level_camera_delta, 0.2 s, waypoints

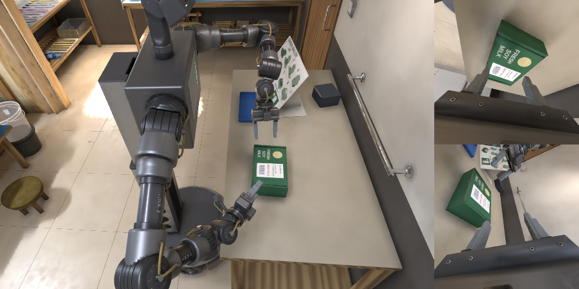R 104 853 551, 60 8 79, 16 -99 -2, 72. L 173 872 844, 4 88 -47, 100 0 8, 71. Base. Camera 1821, -3 74 68, 100 5 0

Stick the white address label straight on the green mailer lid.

R500500500500500500500 L510481544500499500500 B500500500
